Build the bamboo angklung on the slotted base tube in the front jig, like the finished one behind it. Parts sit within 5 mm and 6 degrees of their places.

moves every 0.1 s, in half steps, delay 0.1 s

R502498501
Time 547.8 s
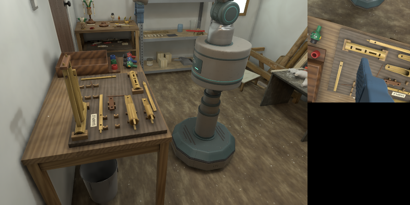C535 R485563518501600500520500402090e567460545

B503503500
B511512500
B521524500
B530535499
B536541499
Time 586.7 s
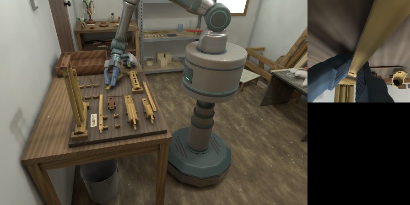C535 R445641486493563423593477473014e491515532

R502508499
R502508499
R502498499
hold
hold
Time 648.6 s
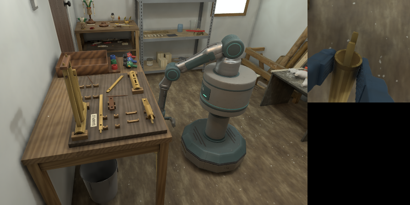C535 R517806586498594533600502499037e537652562

hold
R501498498
R502498494
R503496490
R502496486
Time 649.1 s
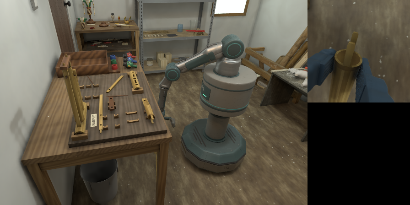C535 R517807586499594533600502499037e537653562

R501496482
R500498477
R500496473
R501496469
R502496465
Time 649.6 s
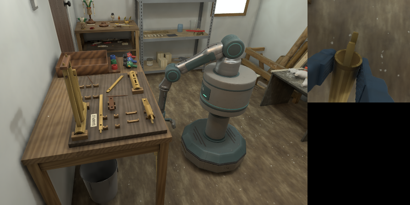C535 R517806580498594533600502499037e536652556

R502498463
R502498459
R500498456
R501498454
R501498454
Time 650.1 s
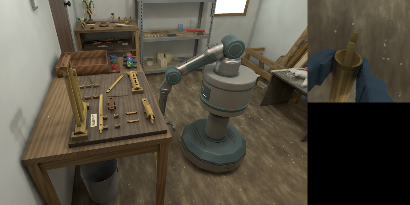C535 R517806571498594533600502498037e536652549

R501498452
R501496454
R501496454
R501498454
R501498452
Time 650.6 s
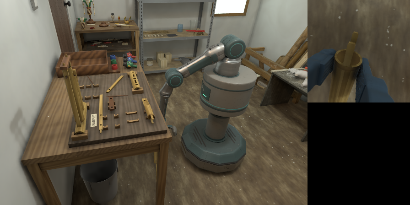C535 R517806559498594534600502499037e537652539

R501498454
R501496454
R503498455
R501498454
R501498454498500499500
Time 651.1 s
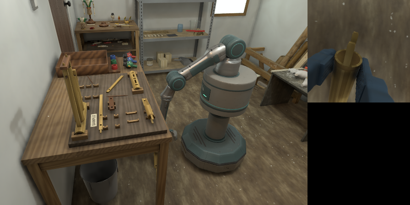C535 R517806547498594534600502499037e539653530

R501496454
R501496454
R502498459
R502498465
R500498471
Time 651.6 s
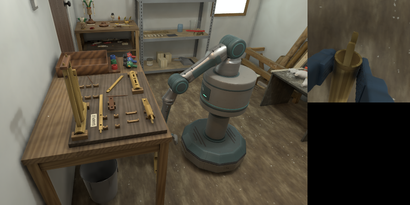C535 R517806535499594533600502499037e542654522

R500496473
R502496478
R500496479
R500498485
R501498490
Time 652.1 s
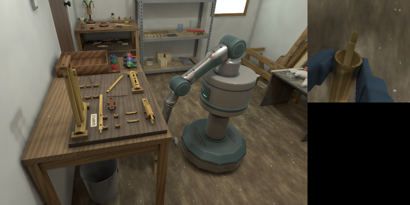C535 R517806528499594533600502499037e545655518

hold
hold
hold
R499496504
R500496506
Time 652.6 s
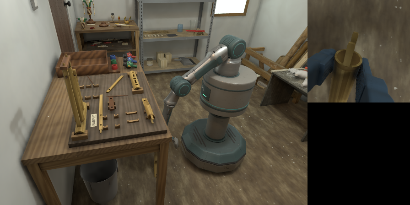C535 R517806527499594533600502499037e545655517

R501494511
R500492515
R500486521
R501478525
R502464528502504501500
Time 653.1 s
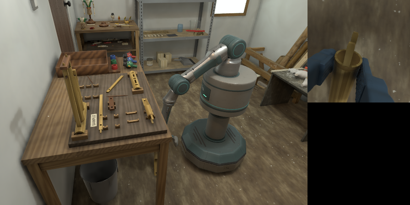C535 R517805531499594533600502499037e543653519

R502450528501512502500
R507438525503522503500
R512428522505532506500
R517418513506540508500
R521412506507546510500
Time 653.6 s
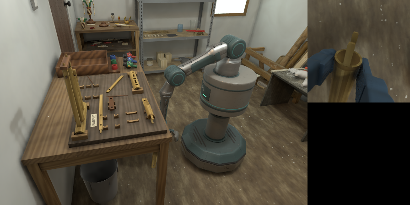C535 R518790537501594535598506481037e535639520

R526406497507550510500
R529402494507550510500
R532400491507550512500
R535398487506548514500
R538398484506548514500
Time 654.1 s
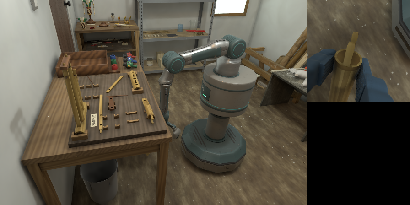C535 R525766535507592539579519442037e531615515

R539396482506548514500
R539396482506548516500
R537396481505548518500
R537396480505548520500
R536396477503548520500
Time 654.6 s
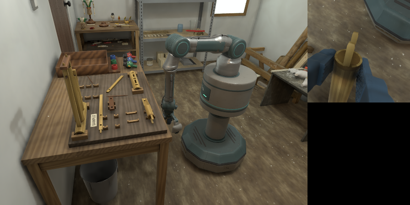C535 R535739531509591540544532416037e535588508

R534396475500546521500
R533396474500544523500
R531394473500544523500
R529394473499544525500
R525394472497542526500
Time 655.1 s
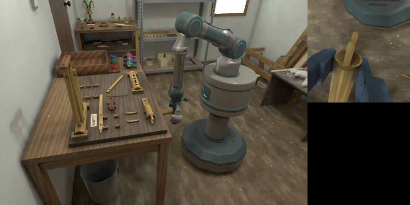C535 R543712524505593537499537407037e546560505

R521394471497542526500
R515394469494542527500
R509396469494542527500
R499398468494542527500
R487400467494542527500
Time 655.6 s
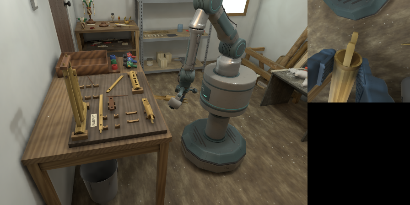C535 R547682515494594532452525416037e570530509

R473402463494540527500
R463406462495538526500
R451408461496536522500
R443412460497536518500
R437416459498532514500
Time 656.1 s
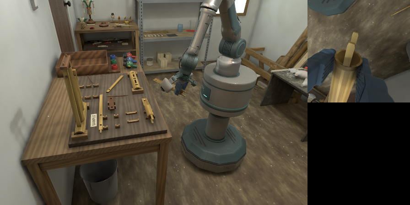C535 R536659505485594532422509438037e584517516

R435418458499530510500
R433422458500526508500
R431424459498524506500
R429428459499522504500
R427430458498522501500
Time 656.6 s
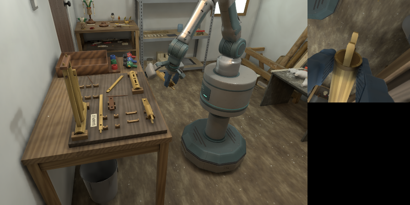C535 R520641494487593534410503457037e584517517

R425432457498518501500
R422434459498516499500
R422436459496516499500
R424440461496514499500
R429444465496512501500
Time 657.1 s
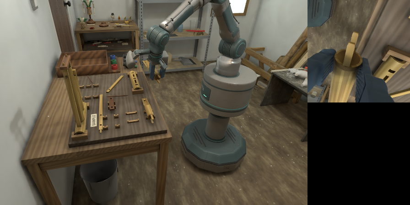C535 R500624483494594533404504472037e575524514

R437450467496510501500
R449460475496508501500
R461470483496506501500
R476480489498504501500
R487488494499502502500
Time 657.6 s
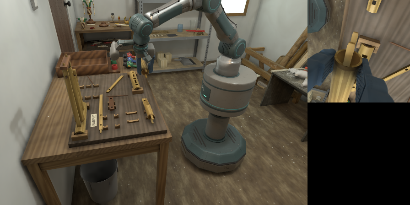C535 R486614475497595530402503480037e565533509

R494494498
R500496500
hold
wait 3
R501498504
hold
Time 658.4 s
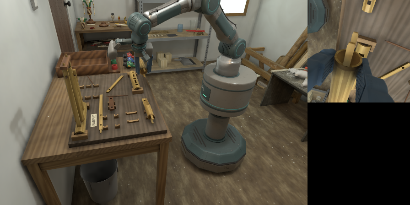C535 R484613474496595531402503480037e564535508

hold
hold
B500501500
B502507500
B504517500
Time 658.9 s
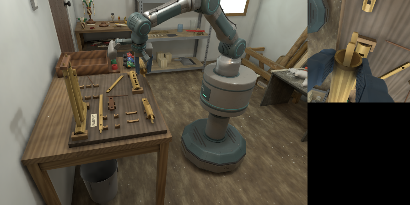C535 R484613474496595530402503480037e564535508

B507530499
B510542499
R502498499 B513551499
B514558499
B515563498
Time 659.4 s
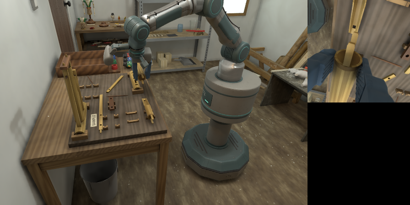C535 R483613452496595530402503480037e562535485

B516565498
B516564499
B515561499
B513555499
B511546499
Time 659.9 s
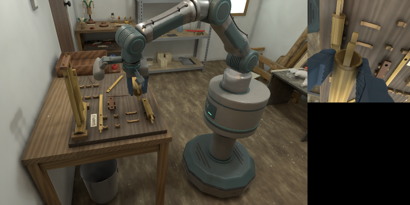C535 R480613419497595531402503481037e560535452

B508535499
B505523499
B503510500
hold
hold
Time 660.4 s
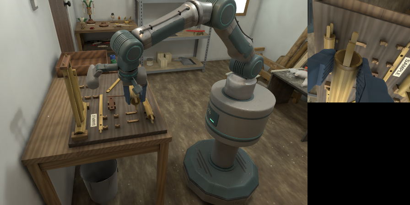C535 R479613408497595531402503481037e559535442

hold
hold
R499508502
R499520504
R497542503
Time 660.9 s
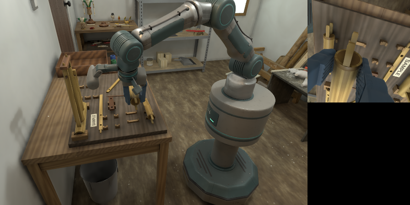C535 R479614409497595531402503481037e559535442

R498558501500498500500
R496568501
R496568501498498501500
R498562501498498501500
R499554502
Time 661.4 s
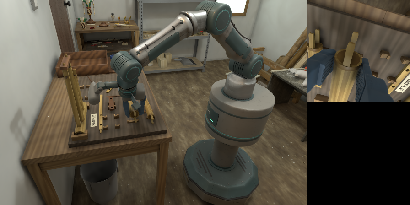C535 R478631409496595530402502480037e556539440

R499544502
R499532502
R501520502
R501512502
R501504502
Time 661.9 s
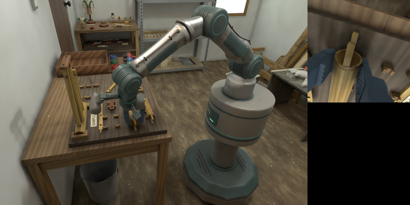C535 R477641409496595530402502480037e553543439

hold
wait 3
R501498502
R501500502
R501504502
R502506501
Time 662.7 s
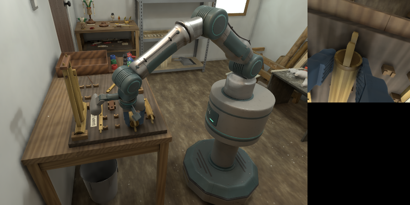C535 R477642409496595530402502480037e553543439

R502506501
R501496502
R501494502
hold
hold
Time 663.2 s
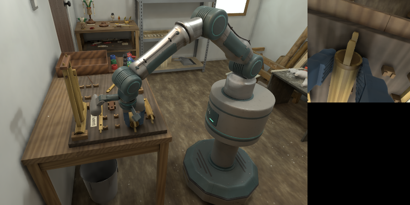C535 R477642409496595530402502480037e553543439

hold
hold
R502496501500500500513
hold
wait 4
R498498506
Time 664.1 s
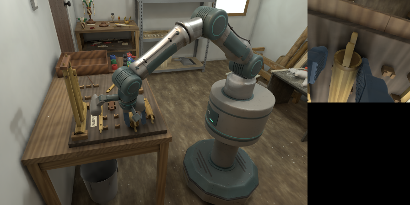C535 R477642409496595530402502480050e553543438

R497498510498498501500
R496496513495498503500
R497494516495496503500
R500498515495498503500
R502498509
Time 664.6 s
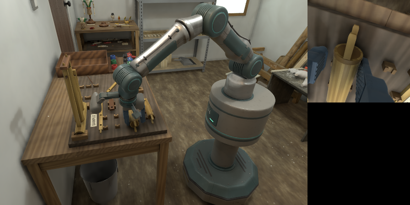C535 R476642411494596527403500477050e553541440

hold
hold
R503498503500500500477
hold
hold
hold
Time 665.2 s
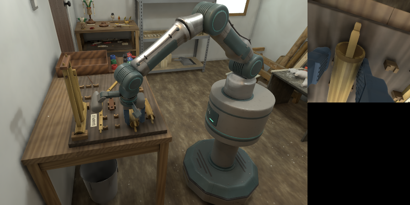C535 R477642412494596526403500478036e554540441

hold
hold
R502492501
R502484501
R502468501
R503454503
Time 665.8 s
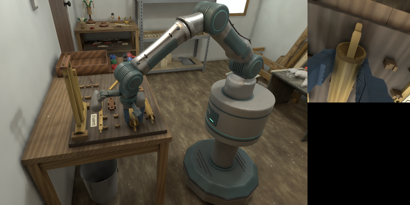C535 R477640412494596526403500478036e554540442

R513440504
R525432507
R537434509
R543442510
R537458509
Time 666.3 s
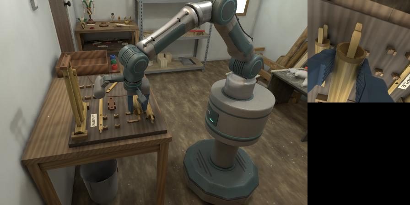C535 R483624413493596526403499478036e562530446

R525472507
R511486505
hold
R501496502
hold
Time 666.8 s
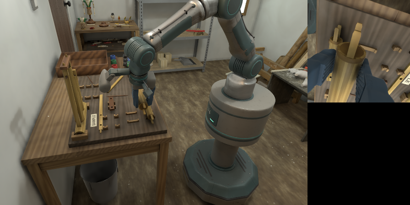C535 R486621414494596526403500478036e565527447

R505496504
R514496508501498498500
R527496514500496494500
R550496527497494489500
R574498540496492484500
